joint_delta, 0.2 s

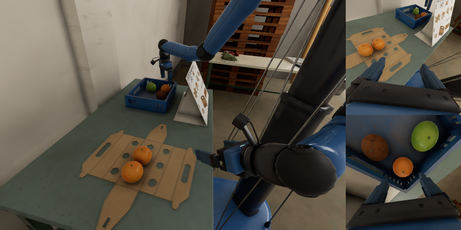R joints 66 24 68 -8 -93 99, 253 -687 127, -14 -5 -99, 25 -97 1, 82. L joints 11 -12 109 55 -99 92, 372 86 197, 7 -81 -58, -100 -9 0, 94. Torso joints 842. Base. Camera 622 340 521, -33 -77 -54, -93 35 7

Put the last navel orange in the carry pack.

R505511475506501527500
